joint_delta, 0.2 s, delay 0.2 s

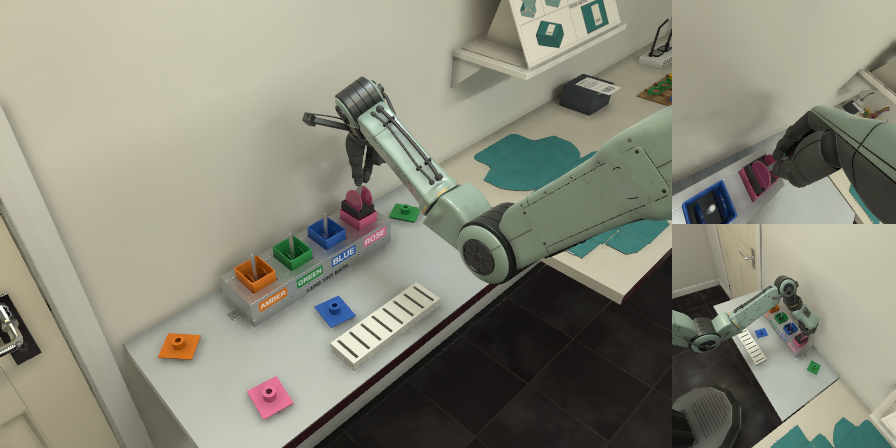R joints 8 30 85 -27 -90 52, 719 -166 184, 6 5 -100, 44 -90 -2, 0, tips 20 46 149, 31 65 150, 9 62 150, -13 49 74. Torso joints 775. Base. Camera 34 570 843, 57 -54 -62, -71 -70 -4

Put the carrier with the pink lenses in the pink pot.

R506493511503499493500t500503499i500499500m500498499r500500500 B500500500
